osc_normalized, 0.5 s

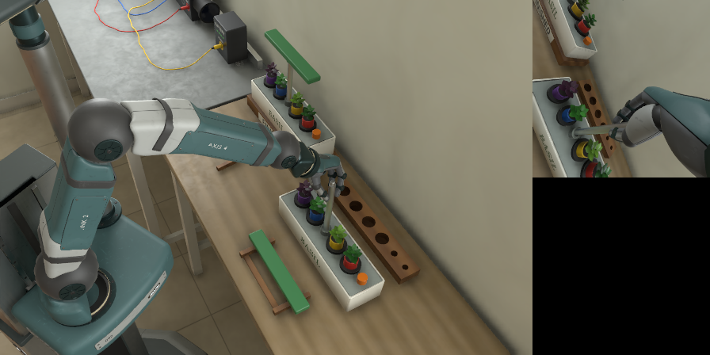R 359 497 223, 32 -3 -95, 15 99 2, 8, tips 17 35 124, 21 58 125, 4 58 125. Base. Camera 661 -203 1154, -37 54 -76, 82 57 0

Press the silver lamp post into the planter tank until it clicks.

[-0.007, 0.005, -0.044, 0.000, 0.000, 0.000, 1.00, 0.000, 0.000, 0.000, 0.000, 0.000, 0.000, 0.000, 0.000, 0.000, 0.000, 0.000, 0.000]
